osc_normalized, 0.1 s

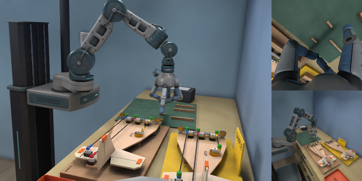R 563 57 893, 0 0 -100, 99 11 0, 4, tips 0 -11 127, 107 0 150, 0 12 127, -107 0 151. Base. Camera 848 -1126 1254, -34 91 -24, 93 35 4

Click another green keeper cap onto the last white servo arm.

[-0.005, -0.144, 0.020, -0.005, 0.001, -0.035, 1.00, 0.000, 0.000, 0.000, 0.000, 0.000, 0.000, 0.000, 0.000, 0.000, 0.000, 0.000, 0.000, 0.000, 0.000, 0.000]
